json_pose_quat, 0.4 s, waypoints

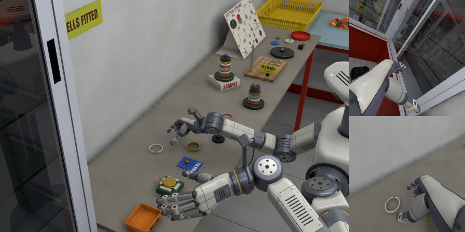R 747 -142 63, 58 47 -67, 64 -77 1, 48, tips 15 3 125, 15 90 125, 6 44 74, -10 41 66, -22 40 59. L 379 483 432, 95 -1 -32, -1 -100 0, 96, tips 15 12 123, 21 -106 124, 4 -106 125, -13 -107 122, -28 -104 102. Base. Camera 7 1139 1127, 41 -73 -54, -87 -49 -1
{"right": {"position": [0.747, -0.142, 0.063], "rotation": [0.133, -0.858, -0.311, -0.386], "gripper": 0.048, "thumb": [0.015, 0.003, 0.125], "index": [0.015, 0.090, 0.125], "middle": [0.006, 0.044, 0.074], "ring": [-0.010, 0.041, 0.066], "little": [-0.022, 0.040, 0.059]}, "left": {"position": [0.379, 0.483, 0.432], "rotation": [0.002, 0.811, -0.006, 0.585], "gripper": 0.096, "thumb": [0.015, 0.012, 0.123], "index": [0.021, -0.106, 0.124], "middle": [0.004, -0.106, 0.125], "ring": [-0.013, -0.107, 0.122], "little": [-0.028, -0.104, 0.102]}, "base": [0.000, 0.000, 0.000]}

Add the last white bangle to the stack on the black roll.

{"right": {"position": [0.792, -0.103, 0.019], "rotation": [0.140, -0.854, -0.322, -0.385], "gripper": 0.049, "little": [-0.021, 0.040, 0.059]}, "left": {"position": [0.379, 0.484, 0.432], "rotation": [0.003, 0.811, -0.006, 0.585]}}
